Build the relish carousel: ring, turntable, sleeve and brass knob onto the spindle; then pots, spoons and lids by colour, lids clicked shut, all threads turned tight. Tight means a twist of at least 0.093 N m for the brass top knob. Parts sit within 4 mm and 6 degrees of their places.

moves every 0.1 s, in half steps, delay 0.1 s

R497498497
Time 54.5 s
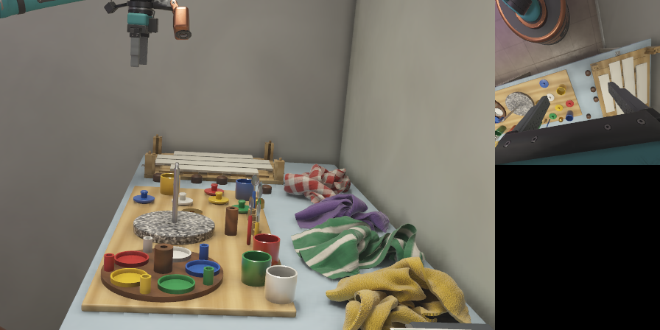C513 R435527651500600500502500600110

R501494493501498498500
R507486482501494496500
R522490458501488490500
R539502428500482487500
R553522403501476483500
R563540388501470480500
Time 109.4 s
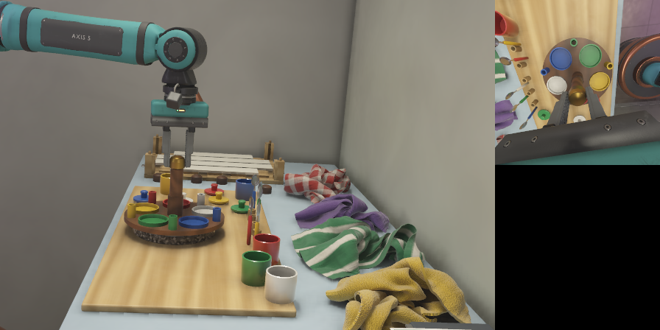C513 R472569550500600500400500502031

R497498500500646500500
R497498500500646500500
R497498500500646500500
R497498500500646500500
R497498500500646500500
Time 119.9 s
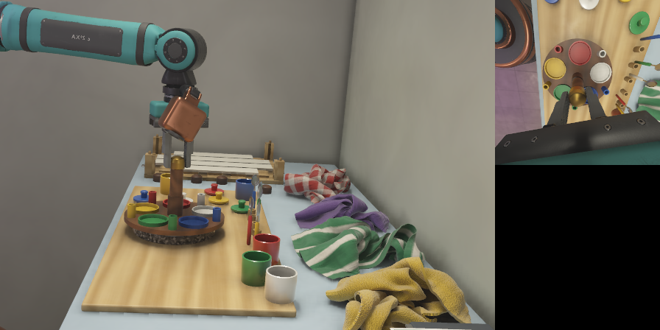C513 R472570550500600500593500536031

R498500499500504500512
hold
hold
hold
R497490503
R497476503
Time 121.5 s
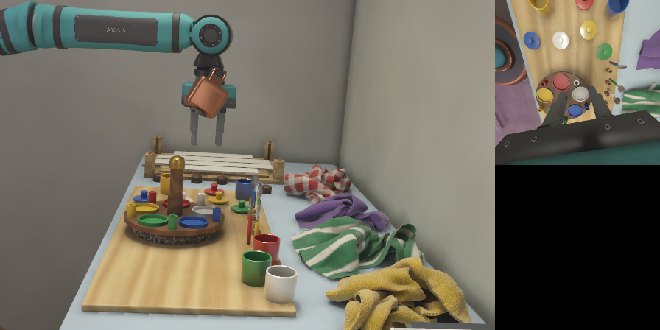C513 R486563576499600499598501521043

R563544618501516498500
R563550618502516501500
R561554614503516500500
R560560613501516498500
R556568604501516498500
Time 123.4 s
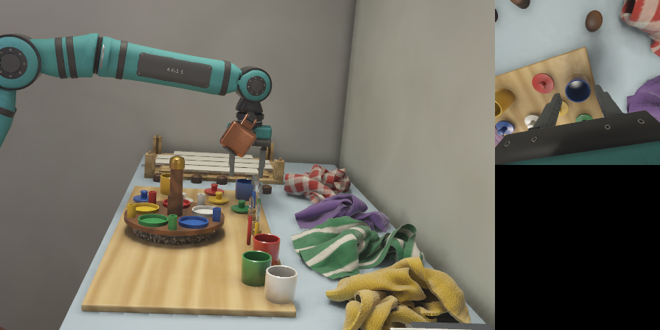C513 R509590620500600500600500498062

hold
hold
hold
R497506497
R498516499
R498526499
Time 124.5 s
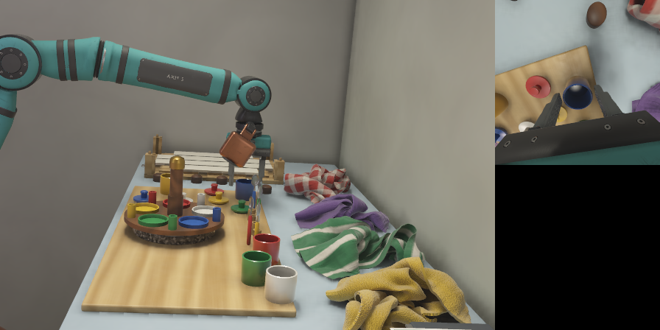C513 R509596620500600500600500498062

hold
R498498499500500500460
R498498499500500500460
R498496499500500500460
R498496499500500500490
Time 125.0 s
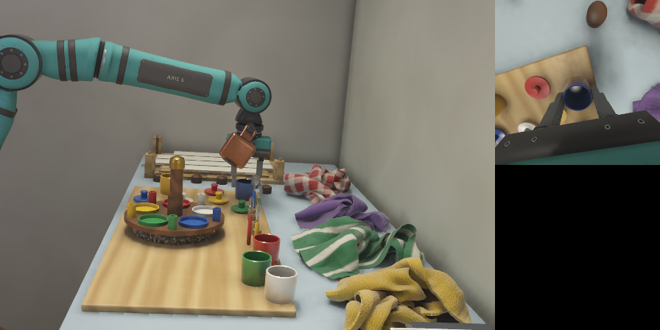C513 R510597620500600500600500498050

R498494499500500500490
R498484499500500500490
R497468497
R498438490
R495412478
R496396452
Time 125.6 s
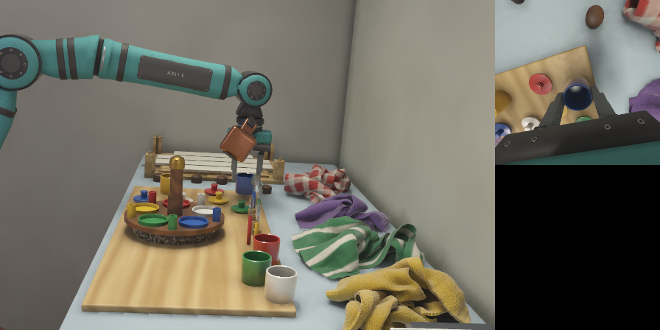C513 R510591619500600500600500498050

R494396427
R493406403
R489418389
R484430379
R478440374
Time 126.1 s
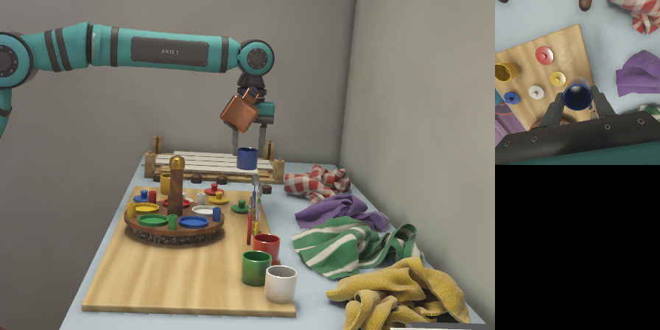C513 R509572603500600500600500498050

R470450371
R466458370
R460468367
R456476369
R447484370
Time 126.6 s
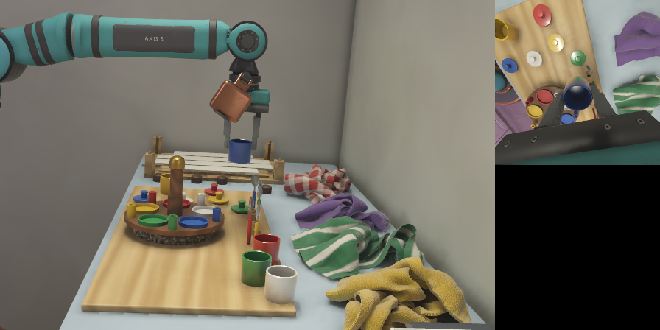C513 R503563576500600500600500498050

R442494373
R437508376
R433522381
R432542391
R434560401
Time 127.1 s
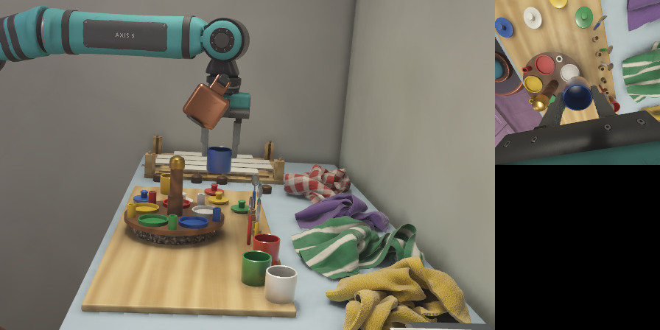C513 R491564550500600500600500498050

R445578423
R458590444
R472580468
R484560484
R494532495
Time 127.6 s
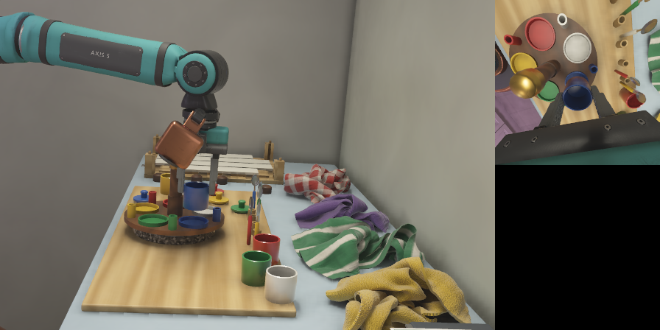C513 R482580536500600500600500498050

R497514500
hold
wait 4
R497496503
R499496504
hold
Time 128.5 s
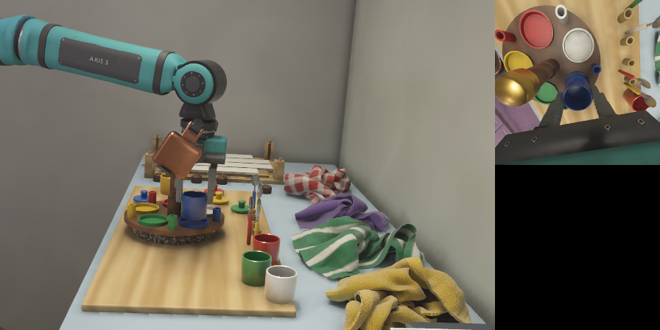C513 R482584536500600500600500498050

hold
hold
R499502502
R499508502
R497514500
R497516500
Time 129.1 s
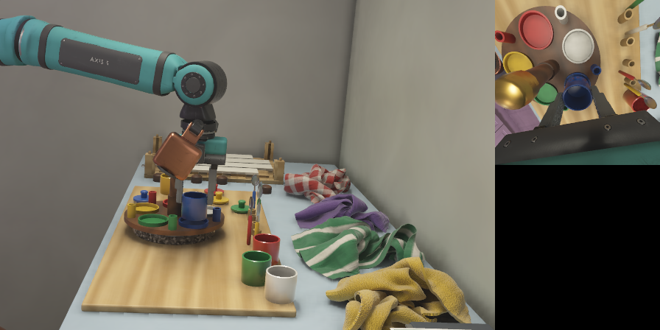C513 R482585536500600500600500498050

R497516500
R499512502
R499508502
hold
hold
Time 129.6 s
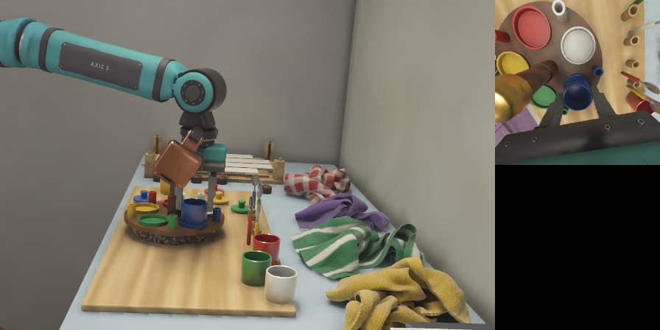C513 R482588536500600500600500498050

hold
hold
R499498502500500500512
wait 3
R496494502
R497484500
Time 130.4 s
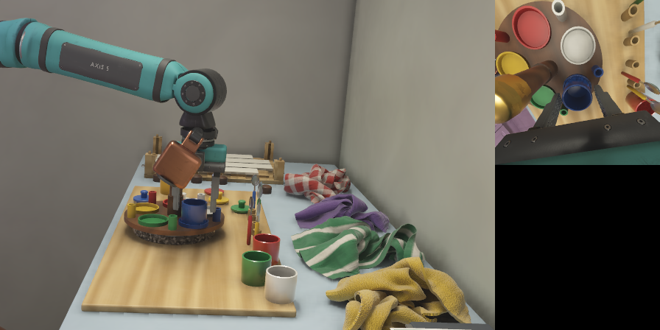C513 R482588536500600500600500498062

R500468497
R514450478
R530442455
R550454425
R564474399
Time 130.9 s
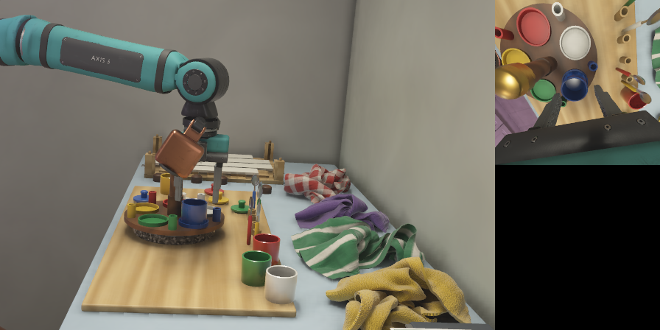C513 R484581533500600500600500498062

R572494386
R576506378
R575516380
R573524381
R571536390
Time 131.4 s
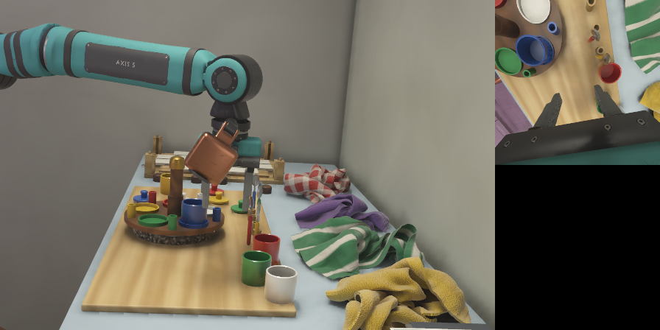C513 R499580511499600500600501498062

R564542399
R548544428
R527538455
R511524481
hold
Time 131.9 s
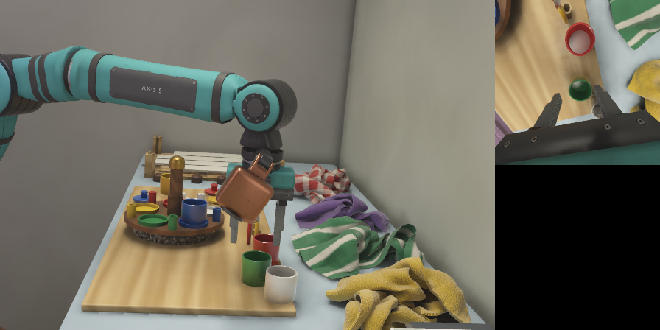C513 R511588492499600501600501498062

R500502500
hold
hold
hold
R499504502
R499514502
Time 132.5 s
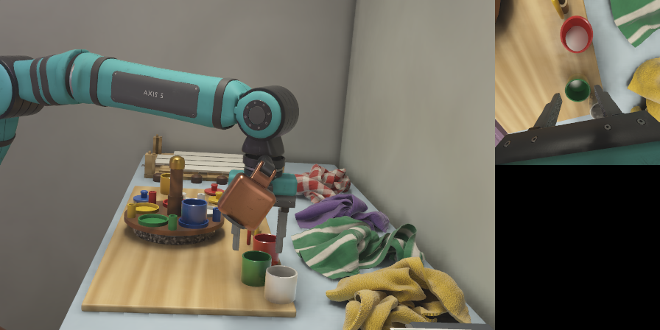C513 R512590491500600500600500498062

R499526502
R499532502
R499528502
R499520502
hold
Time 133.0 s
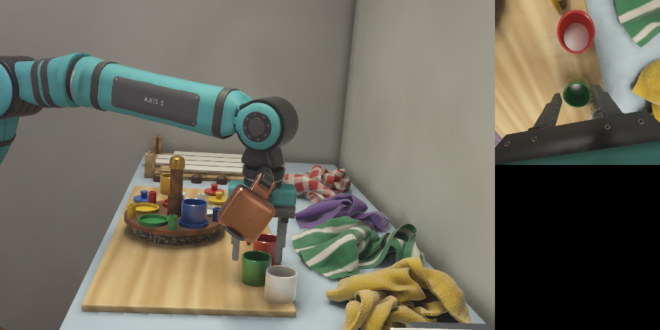C513 R512595491500600500600500498062

R497502503
hold
R497498503500500500460
R499498502500500500460
R499496502500500500460
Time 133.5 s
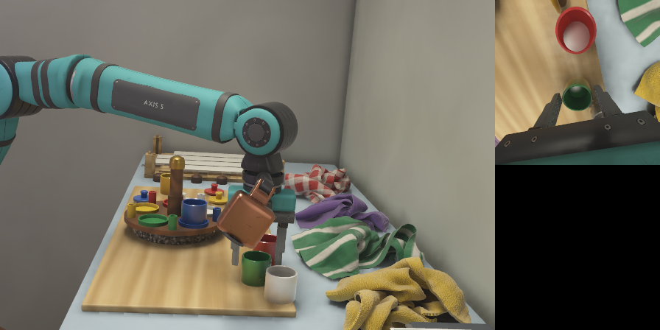C513 R512597491500600500600500498054

R499496502500500500490
R499490502500500500490
R499478502500500500490
R491460505
R478442508
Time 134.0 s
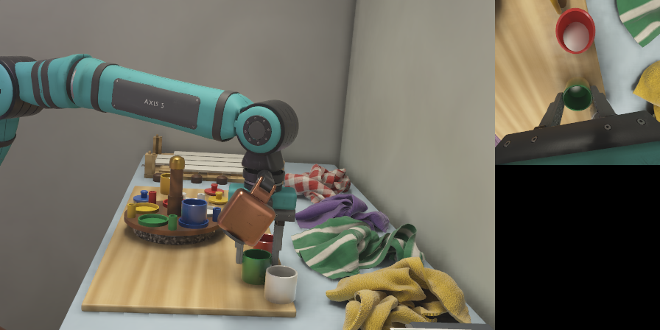C513 R512595491499600500600501498049

R453432518498498499500
R425430531498496499500
R401436547
R387446560500496500500
R385456568500496500500
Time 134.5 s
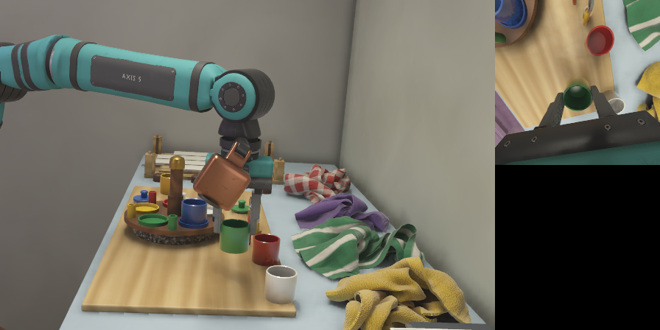C513 R500583496500600500600500500049

R388462578502494501500
R391468586
R396474596500494500500
R405482603
R413492610500494500500
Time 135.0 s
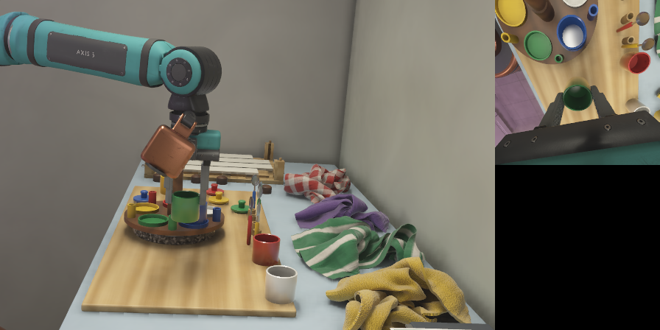C513 R477577513500600500600500503049

R423506610
R434524607502496501500
R451534587502496501500
R468538557
R483532530
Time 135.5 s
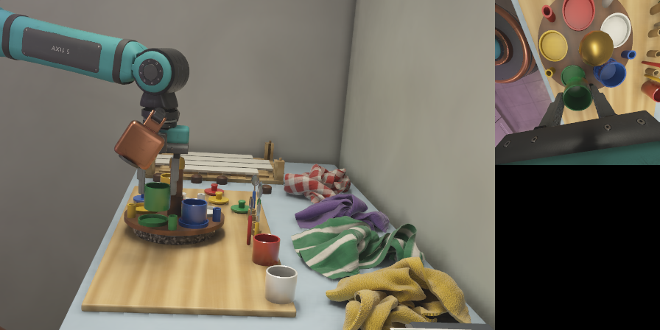C513 R464580533500600500600500506049

hold
hold
hold
hold
R499502502
R499508502
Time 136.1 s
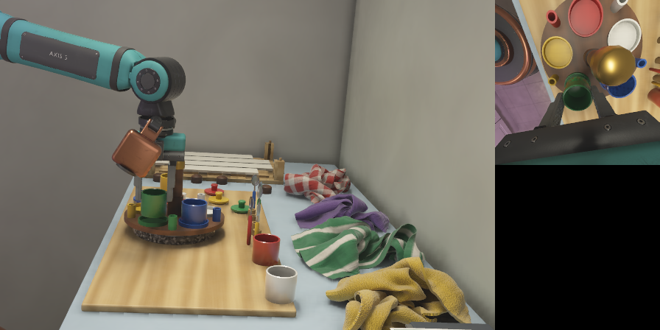C513 R462584535500600500600500507049

R499514502
R499516502
R499516502
R499514502
hold
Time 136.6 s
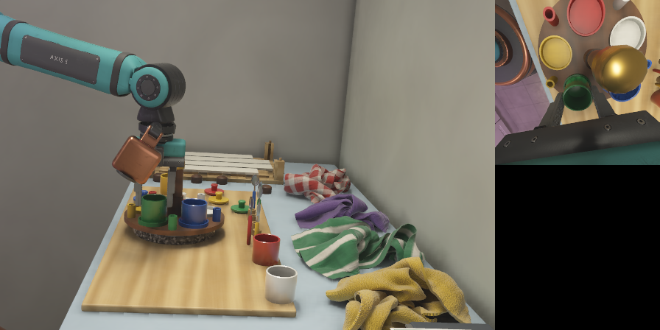C513 R462587535500600500600500507049

hold
hold
hold
R497498500498500499513
hold
hold
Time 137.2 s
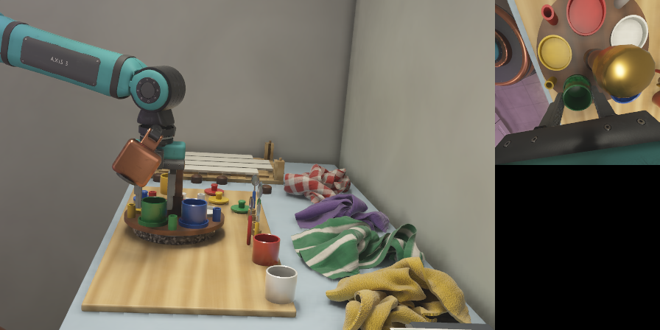C513 R462588535500600500600500507050

R497498503500500500500
R499492502
R499480502
R508462491500504500500
R523448475500510500500
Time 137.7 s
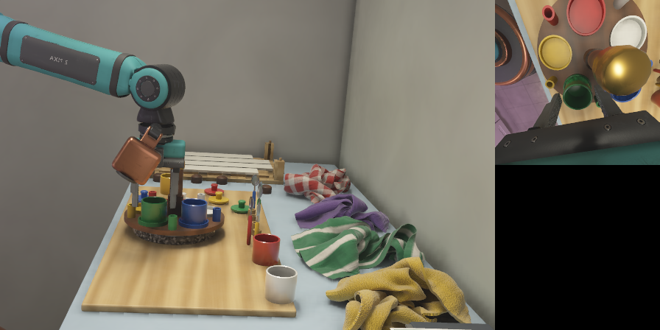C513 R462586535500600500600500507062

R547448450500516500500
R569460430500520500500
R583474413500522500500
R591488407500522500500
R592496402500522500500
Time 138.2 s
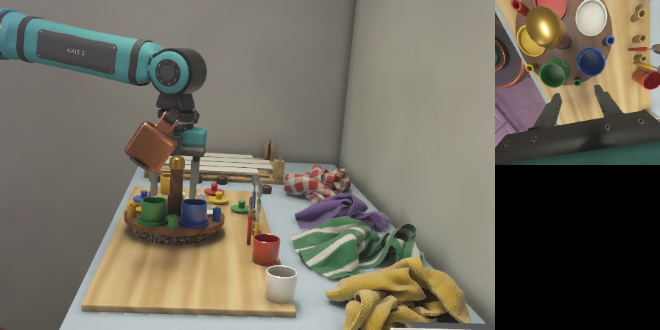C513 R474578523500600500600500495062

R592502402500522500500
R591506404498522499500
R592508405498524499500
R592512405498524499500
R592514405500524500500
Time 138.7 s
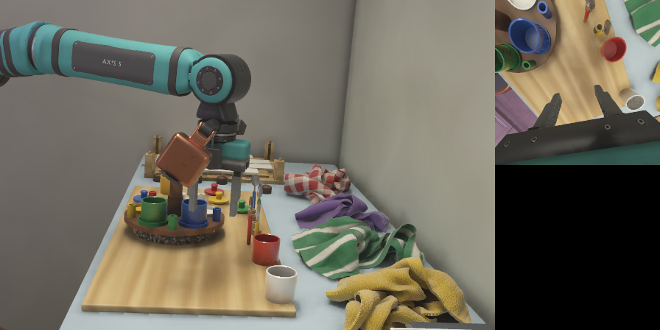C513 R494579504500600500598500479062

R592518405500522500500
R592520405500522500500
R589526410498522499500
R582532415498522499500
R567534433498518499500
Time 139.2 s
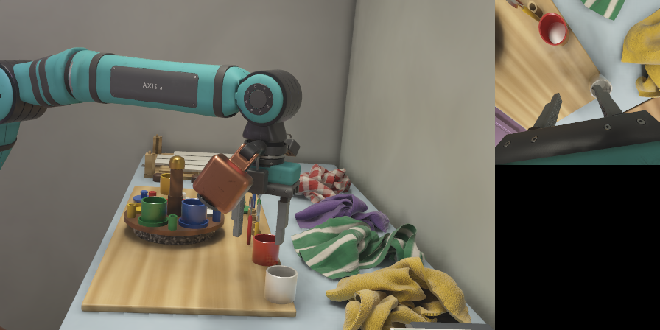C513 R513584484499600500593501463062

R544532454498512499500
R522524477498508499500
R508512491
hold
hold
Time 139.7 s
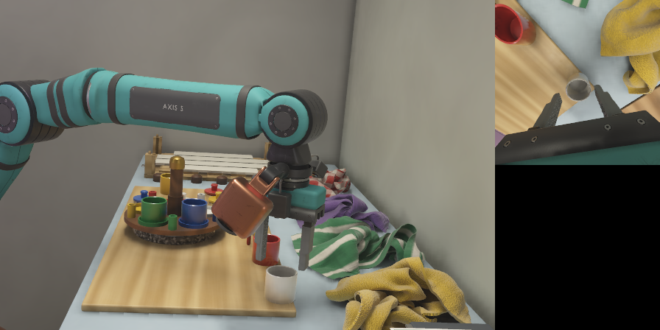C513 R521590476500600500590500456062

hold
hold
R499506502
R499514502
R499526502
R499532502
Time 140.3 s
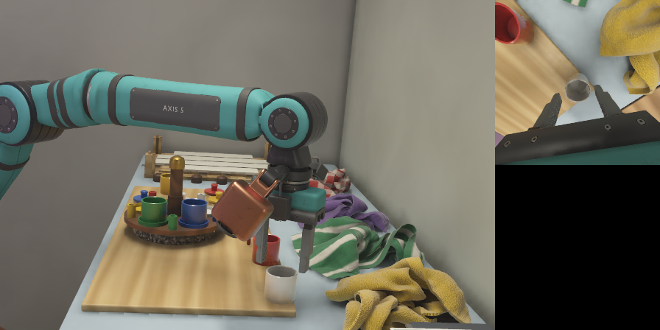C513 R521591476500600500590500456062

R499528502
R499520502
hold
hold
hold
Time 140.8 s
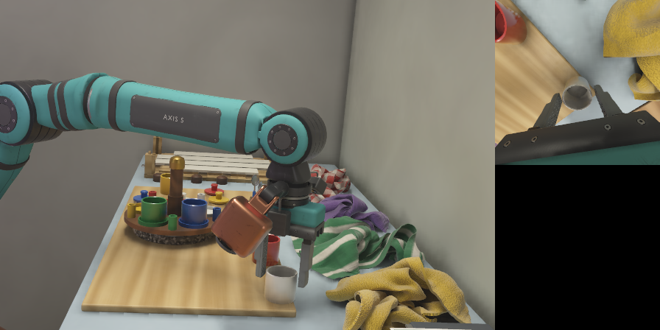C513 R522597476500600500590500456062

R497496503500500500460
R497496503500500500460
R497496503500500500460
R499496502500500500490
R499494502500500500490
R499484502500500500490
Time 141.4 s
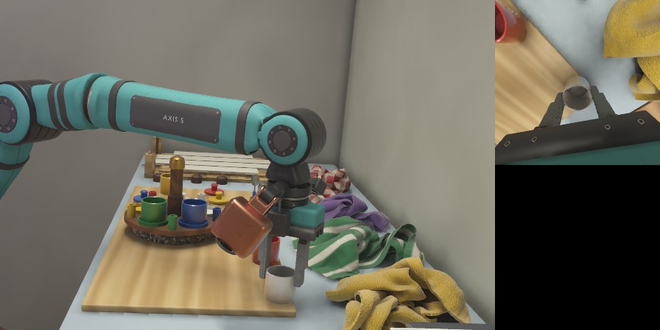C513 R522597476500600500590500456049

R497466503
R493436512
R487412528
R475400555
R465402583
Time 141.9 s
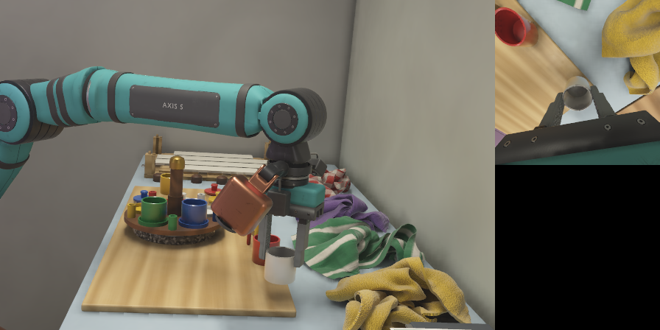C513 R520585480500600500590500456049

R455414603
R451426618
R447440623
R446450627
R445460628
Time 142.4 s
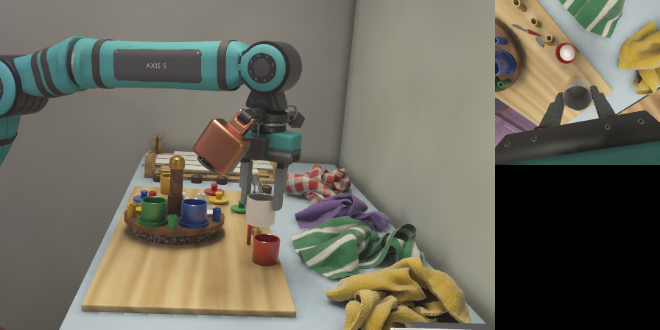C513 R510571502500600499590500456049

R445466631
R444476633
R444482633
R442494634
R442504631
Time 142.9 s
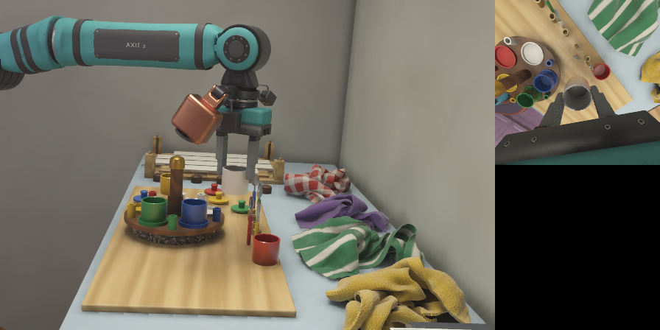C513 R500566526500600499590500456049

R443522630
R447538623
R455562606
R465578583
R478574552
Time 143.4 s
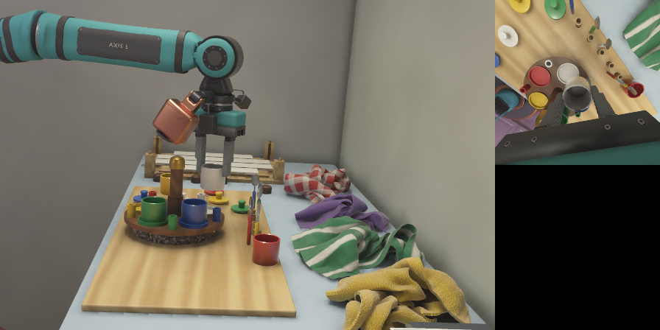C513 R489574551500600499590500456049

R487558528
R491532511
hold
hold
R499498502
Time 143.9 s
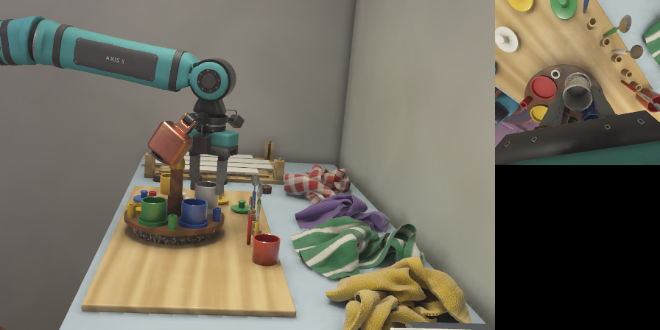C513 R487584556500600500590500456049

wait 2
R498504499
R498510499
R498514499
R497516500
R497516500
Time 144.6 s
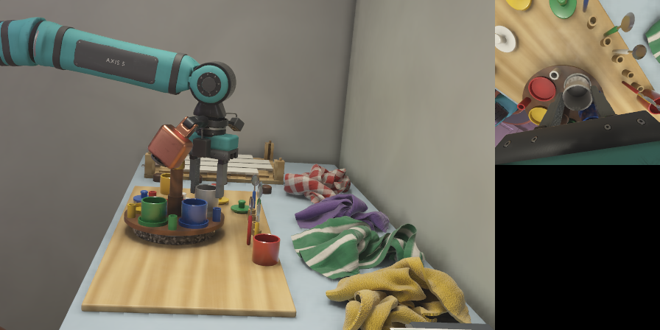C513 R487586555500600500590500456049

R497514500
R499508502
hold
hold
R499500502501500498513
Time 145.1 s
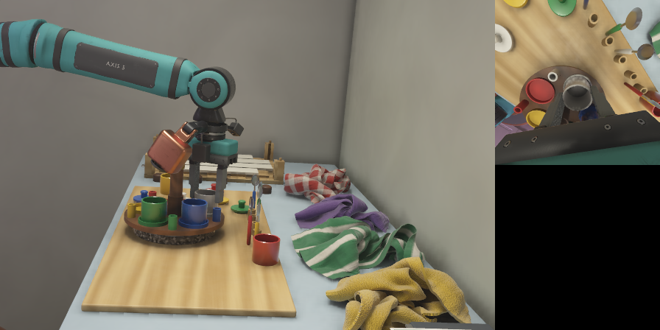C513 R487588555500600500590500456049

hold
hold
hold
hold
R498486499
R498472499
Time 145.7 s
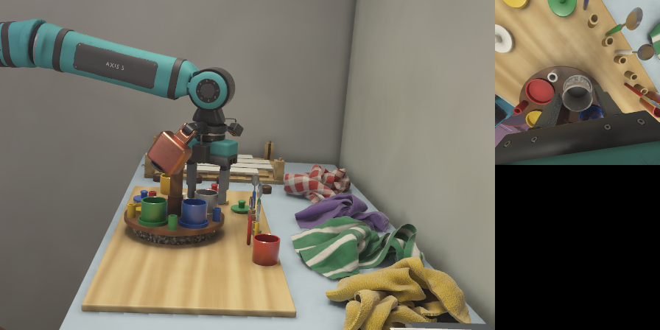C513 R487588555500600500590500456062

R509450486
R520430470
R540428443
R555436418
R569454402
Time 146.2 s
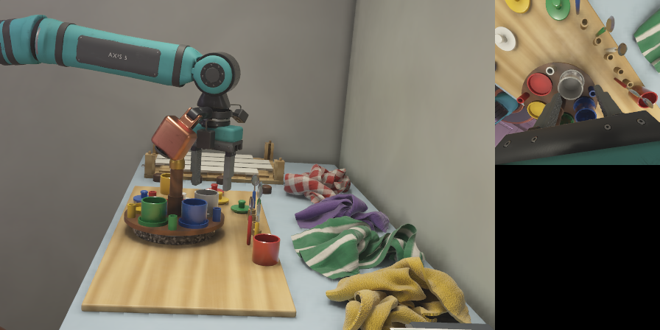C513 R490579551500600500590500456062

R577472392
R578488388
R578502388
R574518393
R569534402
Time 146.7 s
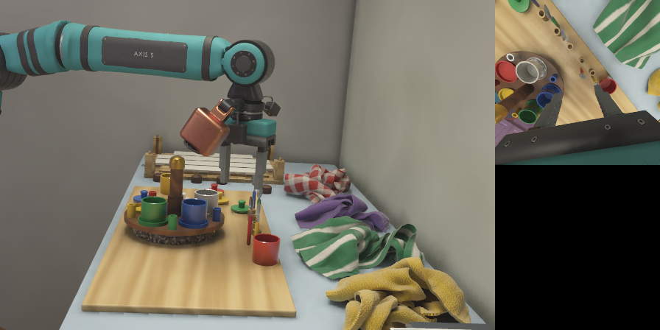C513 R506573530500600501590500456062

R554558423
R535576449
R516576474
R506560490
R501536498
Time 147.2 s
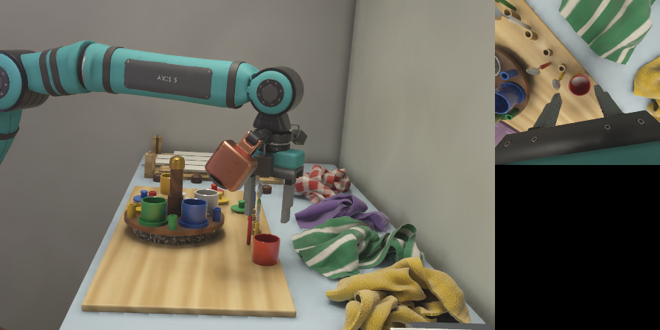C513 R517585515500600501590500456062

hold
hold
hold
hold
R499506502
R499514502
